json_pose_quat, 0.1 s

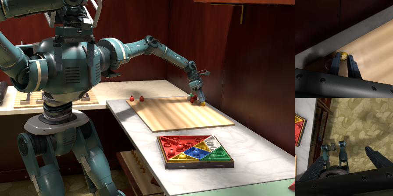R 355 -217 399, 0 0 -100, 0 -100 0, 110. L 189 812 51, 42 13 -90, 30 -96 0, 19. Base. Camera 1242 -884 600, -63 73 -27, 75 66 3
{"right": {"position": [0.355, -0.217, 0.399], "rotation": [0.000, -1.000, 0.000, 0.000], "gripper": 0.110}, "left": {"position": [0.189, 0.812, 0.051], "rotation": [0.036, -0.963, -0.145, -0.223], "gripper": 0.019}, "base": [0.000, 0.000, 0.000]}

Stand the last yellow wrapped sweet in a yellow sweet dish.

{"left": {"gripper": 0.000}}
